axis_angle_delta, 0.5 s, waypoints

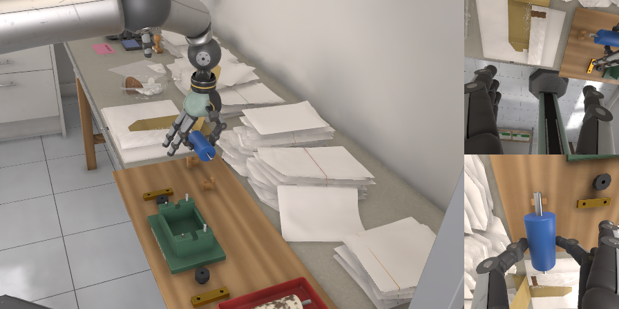R 625 -91 124, 0 -1 -100, -100 7 0, 38, tips 0 -28 145, 23 88 140, 0 27 146, -23 86 142. L 543 134 320, 0 0 -100, 0 -100 0, 126, tips 0 76 145, 23 -74 147, 0 -74 147, -23 -74 147. Base. Camera 174 -1005 726, 43 73 -53, 88 -48 6

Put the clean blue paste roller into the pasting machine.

right position: -4.7 -7.3 1.8; rotation: -0.93 0.29 -0.21 0.1; gripper: 2.3; thumb: 0.0 1.5 -0.4; index: 0.0 -0.9 0.4; middle: 0.0 -2.3 -0.7; ring: 0.0 -0.1 0.1
left position: 0.0 0.0 0.0; rotation: 1.00 -0.06 0.02 0.1
base: 0.0 0.0 0.0
